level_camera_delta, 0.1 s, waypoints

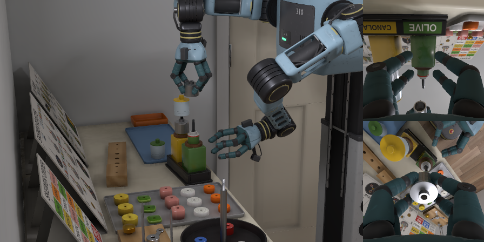R 20 425 1666, 0 100 0, 90 0 -43, 16, tips 20 -15 129, 19 17 130, -19 18 131, -19 -17 130. L 96 614 1684, -91 22 -35, 36 0 -93, 34, tips 18 25 131, 19 -25 131, -19 -25 131, -19 25 131. Base. Camera 1521, -1 30 95, 100 2 0

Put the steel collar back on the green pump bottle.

R505500489499500500486t498524488i502460473m502459471r502541472 L499501500501499499501t500501500i500500500m500500500r500500500 B500501500
